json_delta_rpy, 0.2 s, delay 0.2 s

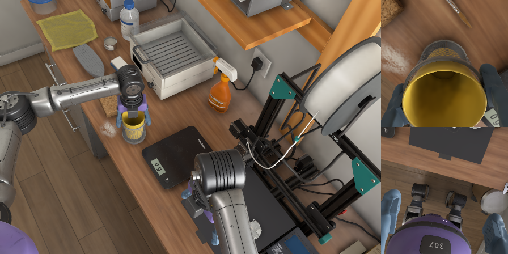R 443 41 366, 0 0 -100, 0 -100 0, 100. L 507 489 86, 0 0 -100, 91 -42 0, 83. Camera 226 -117 1090, 36 41 -84, 83 -54 10

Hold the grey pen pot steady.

{"right": {"position": {"x": 2.2, "y": 26.0, "z": -16.9}, "rotation": {"roll": 2.9, "pitch": -4.8, "yaw": 4.1}}, "left": {"position": {"x": -0.4, "y": -3.2, "z": 13.0}, "grip": 0.74}}
